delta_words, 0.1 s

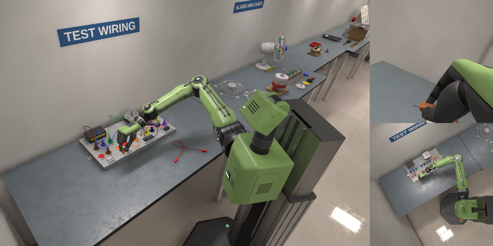R -223 832 857, -25 86 -45, -69 -48 -54, 0, tips 16 36 124, 16 57 125, 7 45 63, -10 43 56. Base. Camera 957, 5 61 79, 100 -9 0

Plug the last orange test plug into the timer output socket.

R left 17 up 5 away 5 tipaway 6 cw 4 tipleft 7t502513495i503485494m500500499r499501499 B500500500
